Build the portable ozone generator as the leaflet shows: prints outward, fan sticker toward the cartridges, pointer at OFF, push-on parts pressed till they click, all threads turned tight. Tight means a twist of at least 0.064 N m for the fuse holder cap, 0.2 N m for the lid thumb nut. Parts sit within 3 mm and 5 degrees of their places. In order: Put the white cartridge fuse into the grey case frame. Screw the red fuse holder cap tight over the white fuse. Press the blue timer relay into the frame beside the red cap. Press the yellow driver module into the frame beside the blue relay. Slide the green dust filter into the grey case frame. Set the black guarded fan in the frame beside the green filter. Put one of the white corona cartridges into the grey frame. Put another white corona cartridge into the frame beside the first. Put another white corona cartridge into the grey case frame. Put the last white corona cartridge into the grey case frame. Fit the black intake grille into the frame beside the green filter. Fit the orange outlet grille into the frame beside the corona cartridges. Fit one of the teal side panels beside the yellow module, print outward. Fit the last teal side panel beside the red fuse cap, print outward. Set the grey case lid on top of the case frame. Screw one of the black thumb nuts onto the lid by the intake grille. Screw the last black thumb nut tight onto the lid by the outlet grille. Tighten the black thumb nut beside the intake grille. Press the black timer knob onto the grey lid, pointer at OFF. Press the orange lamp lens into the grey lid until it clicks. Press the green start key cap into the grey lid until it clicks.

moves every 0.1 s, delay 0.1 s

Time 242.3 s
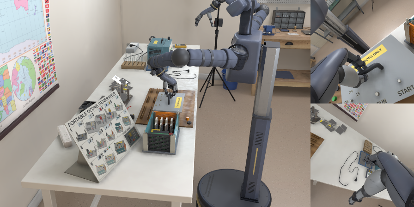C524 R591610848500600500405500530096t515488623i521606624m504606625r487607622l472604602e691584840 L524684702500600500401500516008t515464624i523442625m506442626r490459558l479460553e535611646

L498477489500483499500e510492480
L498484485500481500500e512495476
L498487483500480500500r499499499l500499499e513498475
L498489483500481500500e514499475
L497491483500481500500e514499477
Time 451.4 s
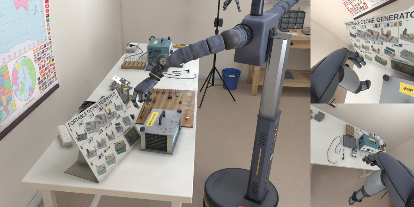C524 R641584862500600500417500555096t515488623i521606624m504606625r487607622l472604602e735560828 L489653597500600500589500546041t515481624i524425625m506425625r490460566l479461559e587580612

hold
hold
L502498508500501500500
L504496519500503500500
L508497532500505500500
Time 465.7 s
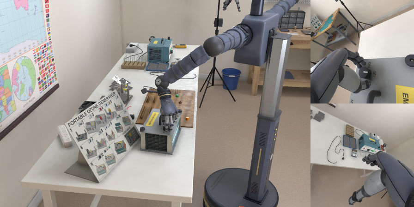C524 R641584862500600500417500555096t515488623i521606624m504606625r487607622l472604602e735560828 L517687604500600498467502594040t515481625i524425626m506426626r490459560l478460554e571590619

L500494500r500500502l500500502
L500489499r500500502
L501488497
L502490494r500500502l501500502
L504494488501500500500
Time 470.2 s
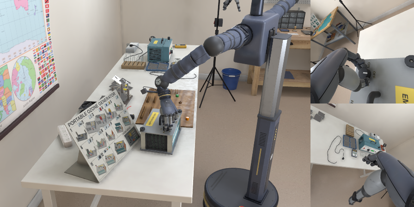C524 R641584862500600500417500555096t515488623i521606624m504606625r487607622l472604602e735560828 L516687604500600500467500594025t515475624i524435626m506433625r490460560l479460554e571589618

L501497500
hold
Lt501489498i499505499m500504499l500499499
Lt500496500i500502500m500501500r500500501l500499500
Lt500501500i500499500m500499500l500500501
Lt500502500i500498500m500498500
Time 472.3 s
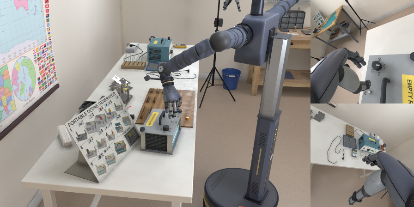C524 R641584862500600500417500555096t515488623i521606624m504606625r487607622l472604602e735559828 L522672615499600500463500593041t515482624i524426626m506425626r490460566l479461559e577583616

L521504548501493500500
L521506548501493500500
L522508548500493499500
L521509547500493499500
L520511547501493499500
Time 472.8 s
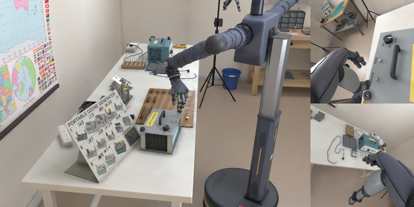C524 R641584862500600500417500555096t515488623i521606624m504606625r487607622l472604602e735559828 L533674641499600499452500588041t515482624i524426626m506425626r490460566l479461560e572588618

L520514546501493500500
L520517545500493500500
L519519544500494500500
L518523542501494499500
L517528539501494499500
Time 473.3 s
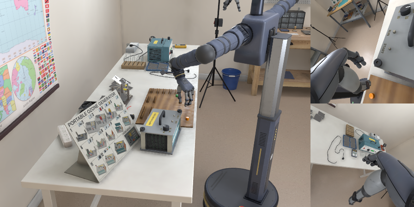C524 R641584862500600500417500555096t515488623i521606624m504606625r487607622l472604602e735559828 L543682666499600499441500581041t515482624i524426626m506425626r490460566l479461560e562602625

L514532532500495500500
L511534524500496500500e488525519
L506529513501497500500
L502520505501498500500
L501510500
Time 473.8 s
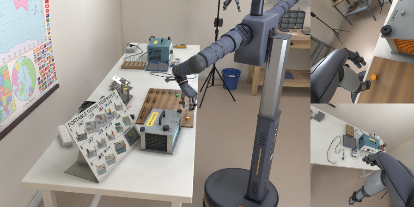C524 R641584862500600500417500555096t515488623i521606624m504606625r487607622l472604602e735560828 L550698681500600500434500576041t515482624i524426626m506425626r490460566l479461560e554617635

hold
hold
hold
L500509501t500496500i500505500m500505500
L500519501t500495500i500506500
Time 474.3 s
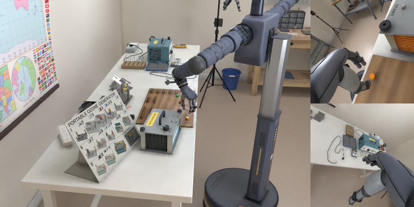C524 R641584862500600500417500555096t515488623i521606624m504606625r487607622l472604602e735560828 L550701681500600500434500575041t515482624i524426626m506425626r490460566l479461560e554618636

L500524500m500505500
L500525499t500499500i500502500m500501500
L500522500t500496499i499503499m500503499
L500515500t500498500i500500499m500501500
L500508500t500498500i500502500m500502500
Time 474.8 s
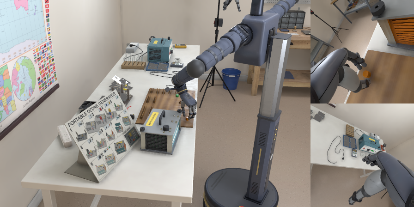C524 R641584862500600500417500555096t515488623i521606624m504606625r487607622l472604602e735560828 L550713681501600500434500575031t515477624i524432626m506430625r490460566l479461560e554624639

Lt500495499i500502499m500503499r500499498l500499498
Lt499500500i500499500m500499500r501500500l500499500
Li500498500r500500501l500500501
Lt500499501i500502501m500503501
hold
Lt500496500i500504500m500505500
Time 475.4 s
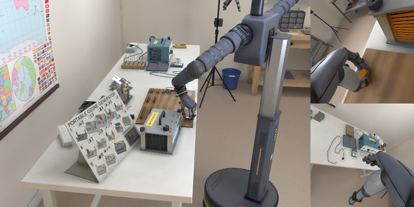C524 R641584862500600500417500555096t515488623i521606624m504606625r487607622l472604602e735560828 L550715681500600500434500575027t515474624i524432625m506432625r490460566l479461560e554625640

Lt500495500i500505500m500506500
Li500505500m500505500
Lt500496500i500505500m500505500
Lt500501500i500506500m500501499
Li500504500
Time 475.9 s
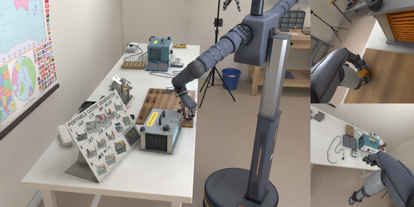C524 R641584862500600500417500555096t515488623i521606624m504606625r487607622l472604602e735560828 L550715681500600500434500575015t515470625i524440626m506439626r490460566l478461560e554625640

Lt500495499i500502499m500503499r500500499l500500499
Lt501488497i499502498m500505498r500500497l501500497
L500499500t501490498i499500499m500504499
L500492500i499502499r500500497
L500483500i499504499m500505498r500500497l501500497
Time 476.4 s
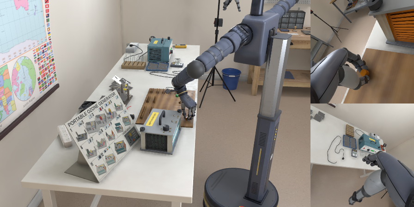C524 R641584862500600500417500555096t515488623i521606624m504606625r487607622l472604602e735560828 L550714681500600500434500575013t515469624i524441625m506441625r490460564l479461558e554625640

L500472499t500492498
L499462497500498500500r500500497
L495456490500495500500t500491498r500500497l500500498
L491455480499492500500t501489497i499505499m500506498l500500498
L486459469499489499500i499505498r500499497l500499498
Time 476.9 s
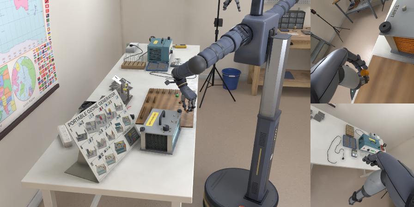C524 R641584862500600500417500555096t515488623i521606624m504606625r487607622l472604602e735560828 L549698679500600500431500573013t515469624i524441625m506441625r490460560l479461555e555616634

L483466461500488499500l500499498
L480473455500488499500m500506497
L479479453499488499500
L478484452499488499500r500499499l500499499
L478489450499488499500
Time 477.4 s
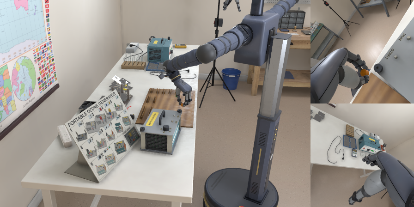C524 R641584862500600500417500555096t515488623i521606624m504606625r487607622l472604602e735560828 L540681658501600500417501556013t516469625i523441625m506441625r490460557l479460552e564598623

L478493449499488499500
L478497450500488500500r500499499
L479505452500490500500
L481512458499492500500
L488516474499495500500
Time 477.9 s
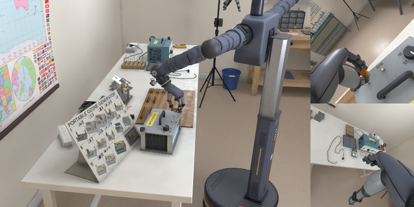C524 R641584862500600500417500555096t515488623i521606624m504606625r487607622l472604602e735560828 L529678632503600500407503537013t516469625i523441625m507441625r490458556l478459551e568593620

L495517489499497500500
L499511498t500488496r499499500l500499500
L500504501
hold
hold
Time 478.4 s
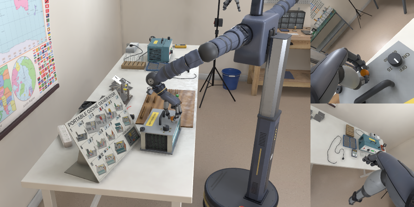C524 R641584862500600500417500555096t515488623i521606624m504606625r487607622l472604602e735560828 L525684624503600499405504532012t516468624i523441625m507441625r490457556l478458551e565597622

L500503500500500501500
L500507500
L500508501
L500507501
hold
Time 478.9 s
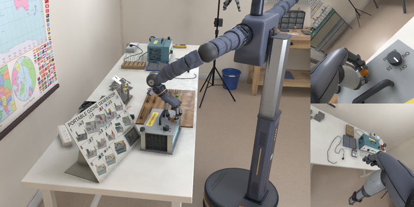C524 R641584862500600500417500555096t515488623i521606624m504606625r487607622l472604602e735560828 L525687625503600499405503532012t516468624i523441625m507441625r490457556l478458551e565598622

hold
hold
Lt500494499i500502500m500503499
Lt500499500i500501500m500501500
Lt500502500i500499500m500499500
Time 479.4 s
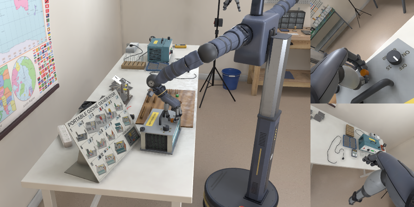C524 R641584862500600500417500555096t515488623i521606624m504606625r487607622l472604602e735560828 L525688625502600499405503532013t516468624i524441625m507441625r490457556l478458551e565598622

Lt500503500i500497500m500497500
L500501500t500503500i500496500m500496500
Lt500506500i500493500m500491500r500501502l500501501
Lt500504500i500494500m500493500r500501504l501502505
Li500495500l500502503
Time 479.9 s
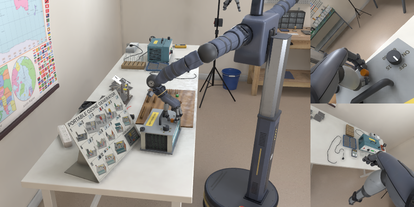C524 R641584862500600500417500555096t515488623i521606624m504606625r487607622l472604602e735560828 L525688625502600499405503532022t515473624i524436625m507436625r490458556l478458551e565598622

Lr500501506l501502505
Ll500500503
L500496500r500501505
L500491500l501500502
L503488499500500501500l501500501
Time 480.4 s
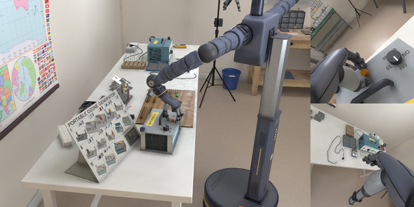C524 R641584862500600500417500555096t515488623i521606624m504606625r487607622l472604602e735560828 L525687625503600499405503532029t515476624i524431625m507431625r490459564l478460557e565598622

L507489497
L510493496500500501500l500501501
L511499495501500501500
L509505496501500501500
L504508498
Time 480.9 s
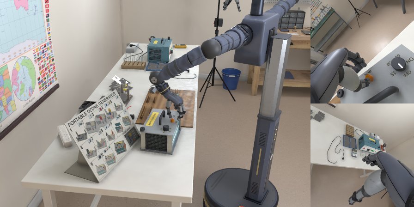C524 R641584862500600500417500555096t515488623i521606624m504606625r487607622l472604602e735560828 L529683623501600500405501532030t515476624i524431625m507431625r490460566l478461559e568592620

L500510500
L500513501t499499500
L500514500t499499500
hold
L500509499
